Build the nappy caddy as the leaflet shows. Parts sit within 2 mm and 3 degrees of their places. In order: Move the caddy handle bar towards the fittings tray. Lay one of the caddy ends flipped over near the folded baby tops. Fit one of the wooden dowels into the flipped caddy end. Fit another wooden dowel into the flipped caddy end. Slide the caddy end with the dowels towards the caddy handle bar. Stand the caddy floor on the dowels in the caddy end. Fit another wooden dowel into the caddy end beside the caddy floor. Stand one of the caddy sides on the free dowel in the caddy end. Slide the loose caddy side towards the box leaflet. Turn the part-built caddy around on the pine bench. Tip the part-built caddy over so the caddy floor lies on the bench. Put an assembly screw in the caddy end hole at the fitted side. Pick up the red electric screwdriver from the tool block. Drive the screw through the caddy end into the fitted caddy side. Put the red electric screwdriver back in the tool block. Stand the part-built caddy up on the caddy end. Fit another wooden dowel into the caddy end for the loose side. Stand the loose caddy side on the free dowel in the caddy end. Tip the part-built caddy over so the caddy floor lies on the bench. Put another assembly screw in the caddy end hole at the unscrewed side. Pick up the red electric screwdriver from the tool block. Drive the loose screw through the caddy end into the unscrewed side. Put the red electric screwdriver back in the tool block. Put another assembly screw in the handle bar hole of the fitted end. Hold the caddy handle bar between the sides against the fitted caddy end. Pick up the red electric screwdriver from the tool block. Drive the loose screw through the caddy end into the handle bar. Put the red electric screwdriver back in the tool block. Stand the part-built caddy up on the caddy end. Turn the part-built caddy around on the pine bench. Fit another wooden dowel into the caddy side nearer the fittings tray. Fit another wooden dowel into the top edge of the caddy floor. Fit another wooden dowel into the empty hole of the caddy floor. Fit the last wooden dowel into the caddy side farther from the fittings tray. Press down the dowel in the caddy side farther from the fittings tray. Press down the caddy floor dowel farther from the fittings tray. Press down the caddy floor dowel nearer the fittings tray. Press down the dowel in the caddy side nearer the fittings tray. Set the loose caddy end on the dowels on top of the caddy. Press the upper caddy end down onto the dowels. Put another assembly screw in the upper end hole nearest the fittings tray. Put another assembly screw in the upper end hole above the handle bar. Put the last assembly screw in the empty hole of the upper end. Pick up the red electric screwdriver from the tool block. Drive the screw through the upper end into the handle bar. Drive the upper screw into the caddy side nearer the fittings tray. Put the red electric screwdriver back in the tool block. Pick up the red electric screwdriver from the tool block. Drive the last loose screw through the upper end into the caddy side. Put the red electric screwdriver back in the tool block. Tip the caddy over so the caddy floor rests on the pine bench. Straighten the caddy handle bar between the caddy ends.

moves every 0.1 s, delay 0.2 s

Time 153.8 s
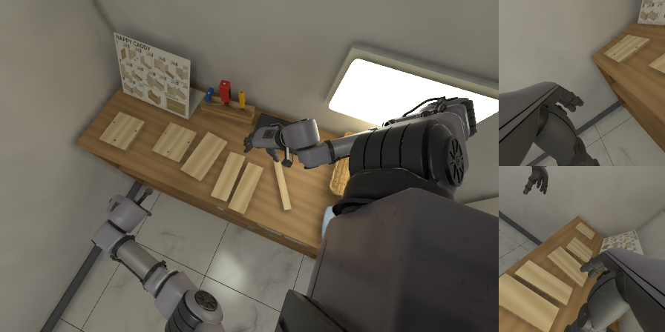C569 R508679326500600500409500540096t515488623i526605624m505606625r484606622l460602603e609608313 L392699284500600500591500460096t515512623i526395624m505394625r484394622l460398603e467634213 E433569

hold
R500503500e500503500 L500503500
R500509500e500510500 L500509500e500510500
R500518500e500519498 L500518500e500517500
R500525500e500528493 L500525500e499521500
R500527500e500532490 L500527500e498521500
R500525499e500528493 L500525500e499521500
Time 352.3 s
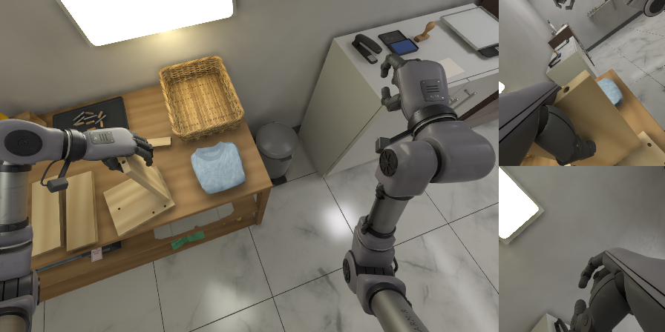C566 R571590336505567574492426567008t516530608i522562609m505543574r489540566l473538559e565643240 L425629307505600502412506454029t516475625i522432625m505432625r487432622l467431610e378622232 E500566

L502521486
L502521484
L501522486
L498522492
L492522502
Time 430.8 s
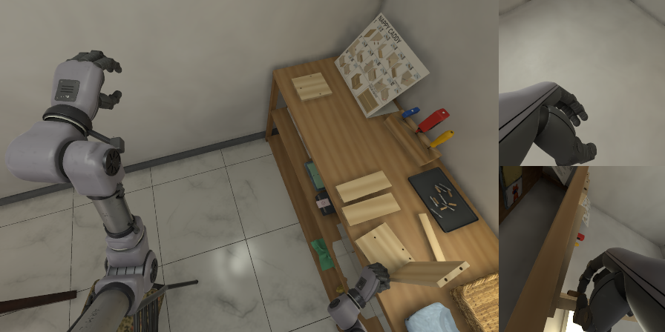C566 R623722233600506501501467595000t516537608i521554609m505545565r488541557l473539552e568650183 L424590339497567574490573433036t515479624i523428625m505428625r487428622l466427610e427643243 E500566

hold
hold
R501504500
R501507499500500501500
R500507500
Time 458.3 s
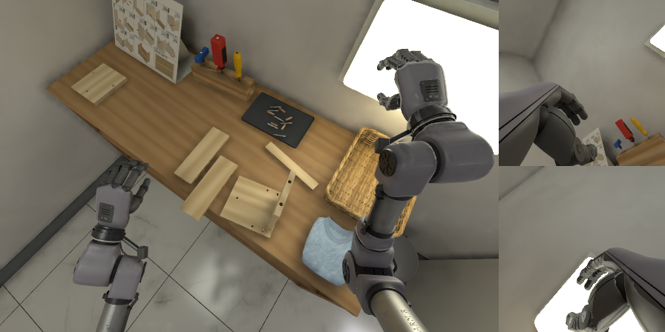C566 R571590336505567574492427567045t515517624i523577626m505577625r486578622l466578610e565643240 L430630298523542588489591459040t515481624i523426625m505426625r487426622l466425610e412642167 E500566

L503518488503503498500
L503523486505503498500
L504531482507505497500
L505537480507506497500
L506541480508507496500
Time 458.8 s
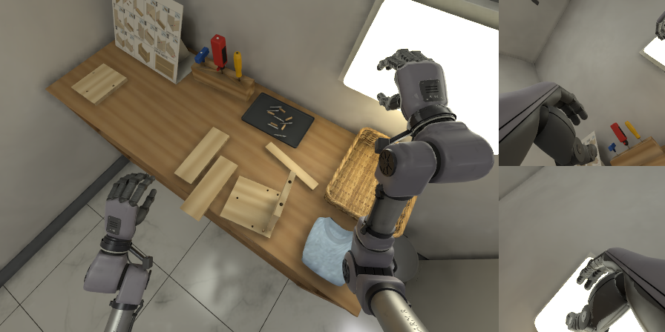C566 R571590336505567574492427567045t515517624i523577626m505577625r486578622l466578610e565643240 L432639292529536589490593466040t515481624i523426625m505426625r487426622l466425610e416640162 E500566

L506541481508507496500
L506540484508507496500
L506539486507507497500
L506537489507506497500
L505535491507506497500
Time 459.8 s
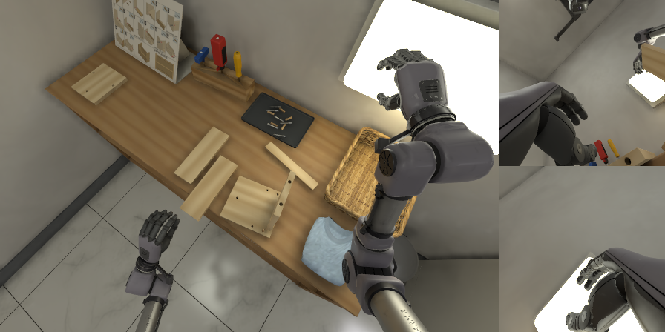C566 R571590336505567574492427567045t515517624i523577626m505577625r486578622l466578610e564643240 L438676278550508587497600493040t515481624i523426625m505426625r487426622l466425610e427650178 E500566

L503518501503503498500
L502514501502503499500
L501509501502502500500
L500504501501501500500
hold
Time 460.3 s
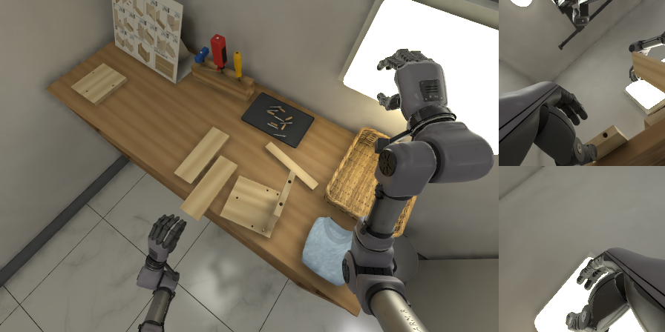C566 R571590336505567574492427567045t515517624i523577626m505577625r486578622l466578610e564643240 L440685277555500583500600500040t515481624i523426625m505426625r487426622l466425610e429653190 E500566

hold
L508500511
L515500522
L521500531
L521500531
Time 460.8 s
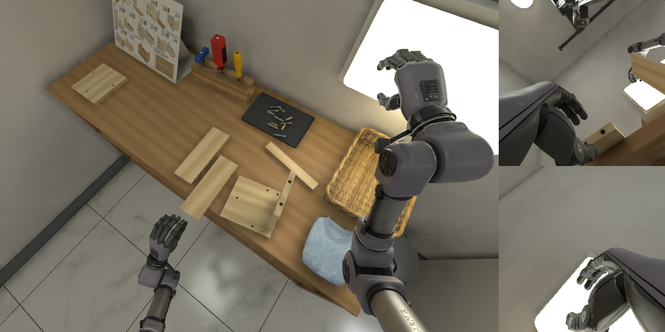C566 R571590336505567574492427567045t515517624i523577626m505577625r486578622l466578610e565643241 L442686280555500583500600500040t515481624i523426625m505426625r487426622l466425610e431653194 E500566

L517500526
L513500519
L507500510
hold
L500500500
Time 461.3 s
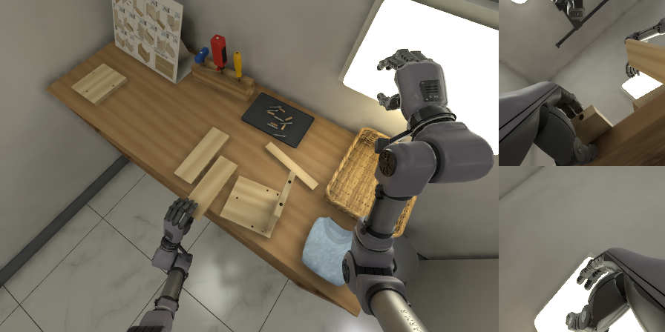C566 R571590336505567574492426567045t515517624i523577626m505577625r486578622l466578610e564643240 L451686293555500583500600500040t515481624i523426625m505426625r487426622l466425610e436654204 E500566

hold
Lt500498500i500501500m500502500r500503500l500501500
Lt500495500i500504500m500505500r501506500l501504500
Lt500495500m500505500
Lt500495500i500504500m500505500r501506500l501504500
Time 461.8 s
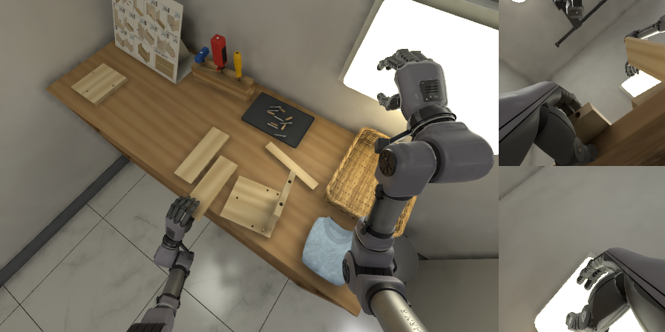C566 R571590336505567574492426567045t515517624i523577626m505577625r486578622l466578610e565643240 L451686293555500583500600500039t515480624i523426625m505427625r487427622l466426610e436654204 E500566

Lt500496500i500504500m500505500r501506500l501505500
Lt500496500i500504500m500505500r501506500l501505500
Lt500496500i500504500m500505500r501506500l501505500
Lt500496500i500504500m500505500r501506499l501506500
Lt500496500i500504500m500505500r501506499l501506500
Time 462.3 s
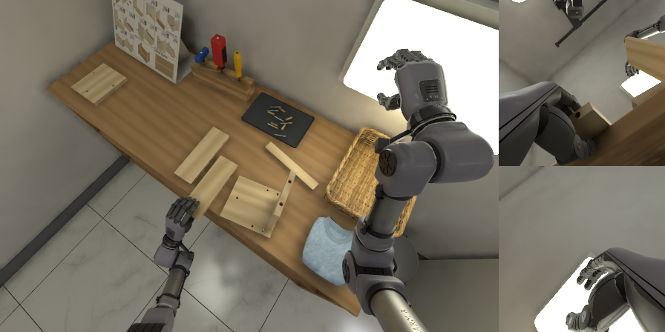C566 R571590336505567574492427567045t515517624i523577626m505577625r486578622l466578610e565643240 L451686293555500583500600500024t515473624i522433625m505435625r488437622l468433610e436654204 E500566

Lt500496500i500504500m500505500r501506500l501506500
Lt500496500i500504500m500506500r500501500l501506500
Lt500498500i500504500m500506500r500499500l501506500
L500501500t500501500i500505500m500501499r500499499l501506500
Li500505500l501505500
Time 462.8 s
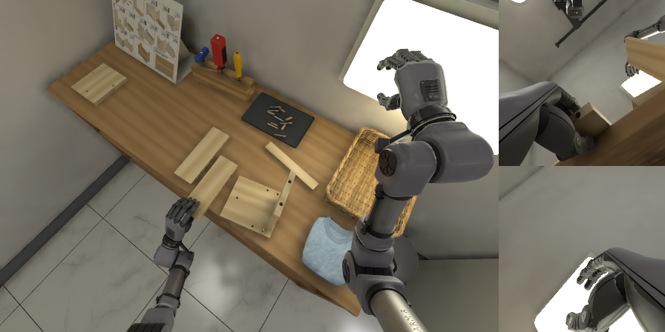C566 R571590336505567574492427567045t515517624i523577626m505577625r486578622l466578610e565643240 L451686293555500583500600500014t515469625i522439625m505441626r488441622l470442610e436654204 E500566

Li500503500l500501499
Lt502480494i499508497m500508498r500502499l500502499
Lt504463484i499517492m500513495r500504498l500502499
Lt507453473i498525487m500517493r500506498l500503499
Lt507455473m500517491l500504499
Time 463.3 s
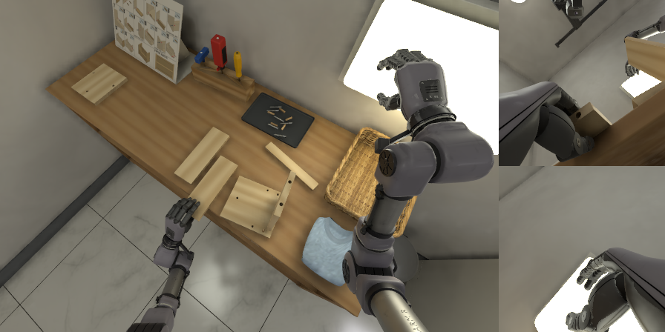C566 R571590336505567574492426567045t515517624i523577626m505577625r486578622l466578610e565643240 L451686293555500583500600500011t515467624i521442626m505442626r488441621l470445609e436654204 E500566

Lm500518491l500504499
Li498525487r500506498l500504499
Ll500504499
hold
L500499500
L500490500
L500479500
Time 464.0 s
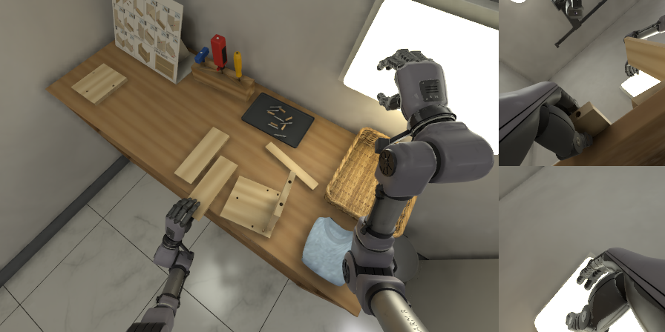C566 R571590336505567574492426567045t515517624i523577626m505577625r486578622l466578610e565643240 L451686293556500583500600500008t515465624i521442625m505442626r488442621l470446609e436654204 E500566

L500472499t506458476i498524489m500517492l500502499
L500470499t504465482i498521491m500515493r500503499l499502500
L500475500t504464481i498523489r500504499l499501500
L500480500t504461478i498526487m500517491l499501500
L500489500t505457474i498529485m500519489r500505498l500503499
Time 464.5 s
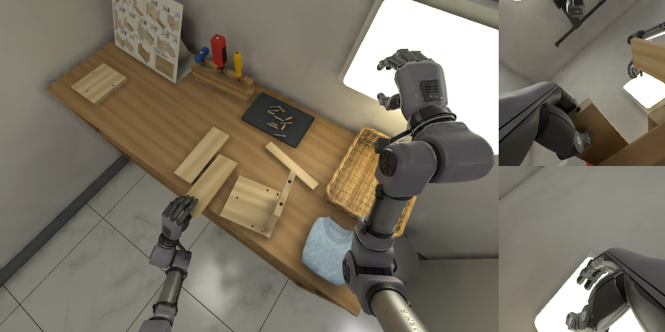C566 R571590336505567574492427567045t515517624i523577626m505577625r486578622l466578610e565643240 L451674293556501583500600499008t516464624i522440626m505442627r488443621l471447609e435653193 E500566

Lr500506498l500503499
Ll499503499
Ll499502500
L499499503
L498495517499496501500
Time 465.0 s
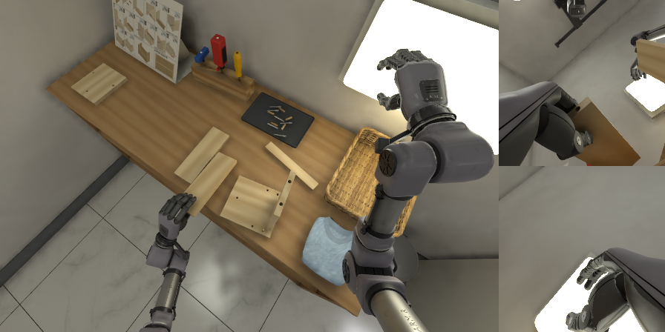C566 R571590336505567574492427567045t515517624i523577626m505577625r486578622l466578610e565643240 L451671293555500583500600499008t517464624i522440626m505442626r488444621l471448609e435653191 E500566

L496490533498492503500
L494485548496487504500
L491482557494485504500t504458474l499502499
L489479559492484504500
L488477558491484504500
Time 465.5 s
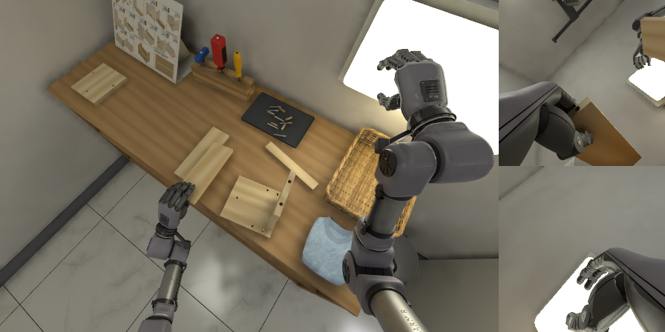C566 R571590336505567574492426567045t515517624i523577626m505577625r486578622l466578610e565643240 L449667308544506589496600495008t517464624i522440626m505442626r488444621l471448609e437654198 E500566

L487477555490484503500
L486476553489484503500
L487477549488485503500t504458475m500519489l499502500
L487477544487487502500l499502500
L490480536488489501500
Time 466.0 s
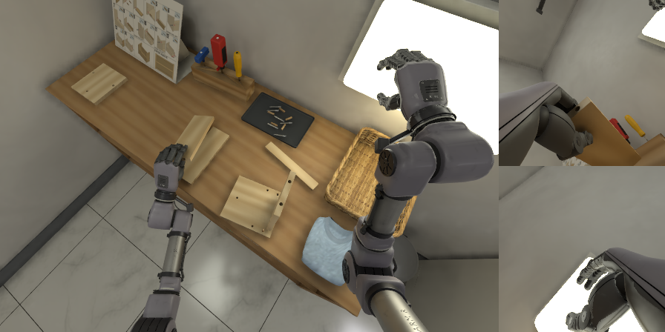C566 R571590336505567574492426567045t515517624i523577626m505577625r486578622l466578610e564643240 L442656337518525595493597476008t516464623i522440626m505442626r488444621l471448609e441654211 E500566

L492483529489491501500
L495487520491494500500
L496490514493496500500
L497492510495497500500t503458476l499502499
L498492510495497500500
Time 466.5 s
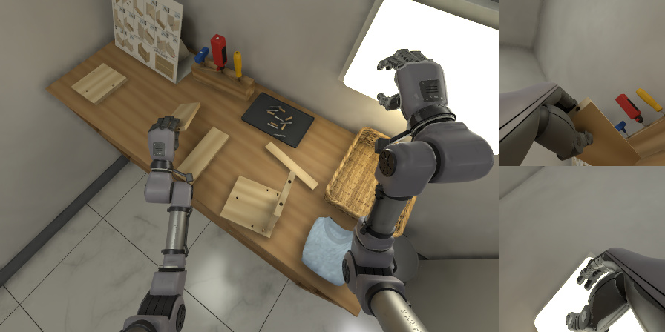C566 R571590336505567574492426567045t515517624i523577626m505577625r486578622l466578610e564643240 L437649353504543590497590457008t516464623i522440626m505442626r488444621l471448609e444652220 E500566

L499493509495498500500
L499493509495498500500m500520489l499502499
L499492508495498500500l499502500
L499492507495498500500t503458476l499501500
L499492507494498500500l499501500
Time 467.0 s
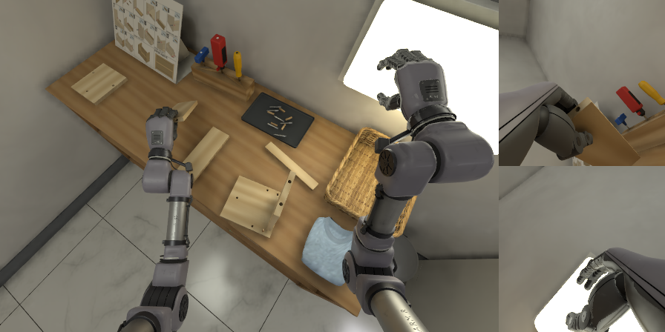C566 R571590336505567574492427567045t515517624i523577626m505577625r486578622l466578610e565643240 L436646357500552585499585448008t516464623i522441626m505443626r488444621l471448609e446651226 E500566

L499493507494499500500m500520488l499503499
L500491508493499500500l499503499
L501490509491499500500l499503499
L503487509487499500500t503458476l499502499
L505484509484500499500l499501500
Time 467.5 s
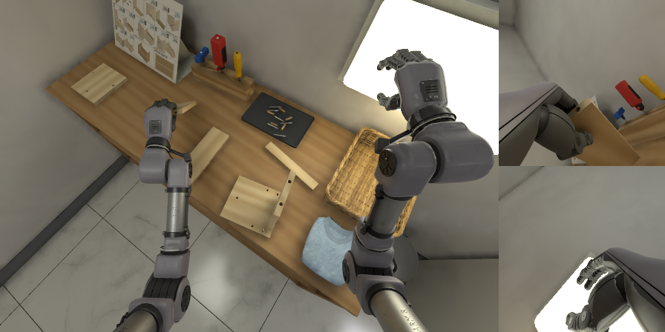C566 R571590336505567574492427567045t515517624i523577626m505577625r486578622l466578610e565643240 L436643361498562579500579438008t516465623i522441626m505443626r488444621l471448609e447649232 E500566

L508482506483501499500l499501500
L510482503483502500500l499501500
L512482498482504500500l499503499
L514482495482505500500i498528486l499503499
L514481490482506500500l499502499
